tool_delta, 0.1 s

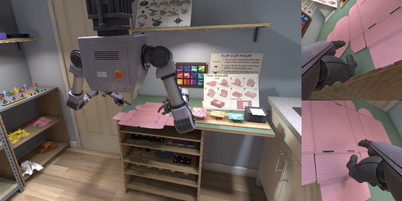R 98 586 1202, 13 99 -11, -49 16 86, 0, tips 33 78 96, 30 142 98, 5 44 75, -11 40 66, -27 37 61. L -289 593 1442, 1 99 15, -100 2 -1, 0, tips 33 -78 95, 30 -142 99, 5 -44 74, -11 -40 66, -27 -37 60. Base. Camera 1448, -1 36 93, 100 4 0

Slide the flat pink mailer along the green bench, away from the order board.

R536495503500506516500t500500500i500501499m500500500r500500500l500500501 L488504508509500501501t500500501i501497496m500500500r500500499l499500500 B500500500
